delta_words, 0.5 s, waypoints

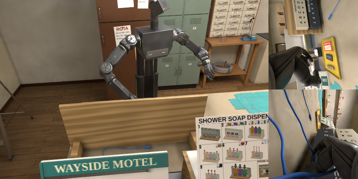R 68 950 1027, 11 72 -69, 99 -10 6, 0, tips 15 31 90, 16 45 91, 5 36 62, -8 33 55, -18 33 49. L 562 771 1306, 62 68 -38, 52 0 86, 16, tips 14 -20 90, 14 -60 92, 6 -37 62, -8 -34 55, -18 -33 50. Base. Camera 1019, -2 54 84, 100 4 0

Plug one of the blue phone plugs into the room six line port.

R right 1 near 18 tipaway 0 open 1t500501501i499504501m500500501r500500500l501500500 L right 0 tipnear 1 ccw 1 close 1t500500500m500500500r500500500l500500500 B500501500
